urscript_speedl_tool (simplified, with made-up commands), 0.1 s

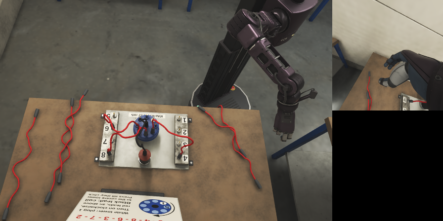R 509 820 336, 30 95 3, -16 8 -98, 33, tips 13 16 105, 20 62 106, 5 63 105, -8 34 55, -18 33 50. Base. Camera 2069, 7 90 44, 100 -8 0

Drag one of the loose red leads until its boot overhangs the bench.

speedl(in_tool([0.000, 0.000, 0.000, 0.00, 0.00, 0.00]), a=5)
rq_move(151)
set_thumb([0.000, 0.000, 0.000])
set_index([0.000, 0.000, 0.000])
set_middle([0.000, 0.000, 0.000])
set_ring([0.000, 0.000, 0.000])
set_little([0.000, 0.000, 0.000])
set_base([-0.018, -0.200, 0.39])
